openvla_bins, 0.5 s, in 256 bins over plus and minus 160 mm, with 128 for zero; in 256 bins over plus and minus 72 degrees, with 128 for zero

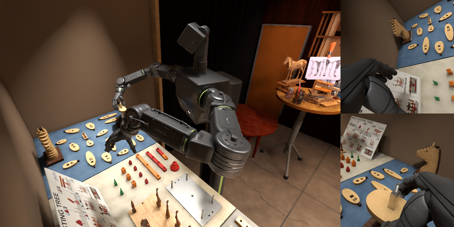R -364 -44 1296, 35 93 10, -60 30 -74, 48, tips 13 9 105, 20 69 106, 6 70 105, -8 36 47, -18 35 43. L -188 140 693, 2 86 51, 96 12 -23, 81, tips 13 10 103, 18 -89 104, 3 -90 105, -11 -90 102, -24 -88 86. Base. Camera 789, -2 -86 -51

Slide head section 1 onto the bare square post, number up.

129 183 160 128 128 128 103 128 128 128 128 128 128 128 128 128 128 128 128 128 128 128 128 128 128 128 128 128 255 128 128 128 128 128 128 128 128 128 128 128 128 128 128 128 128 128 128
